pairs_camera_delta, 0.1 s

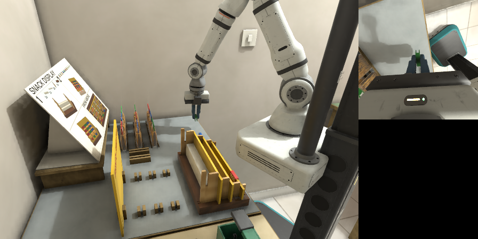R 80 -18 1068, 0 89 45, 100 -3 7, 10. Base. Camera 537, 0 -89 -45

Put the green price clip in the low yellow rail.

position x=+11 y=+6 z=-54 rotation rx=-0.5 ry=-1.4 rz=-0.5 grip=-10 | base forward=+0 left=+0 turn_left=+0.0
